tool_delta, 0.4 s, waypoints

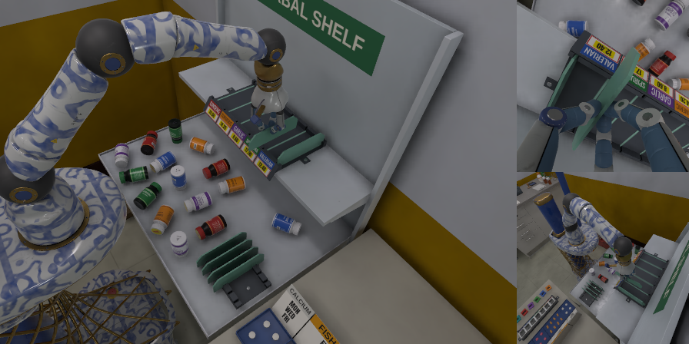R 67 661 731, 9 99 8, -61 -1 79, 0, tips 0 -10 146, 6 4 145, -5 4 146. Base. Camera 1728, 4 76 65, 100 -5 0

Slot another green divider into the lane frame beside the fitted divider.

R452507523502500504506t500517491i483489488m518488487 B500500500
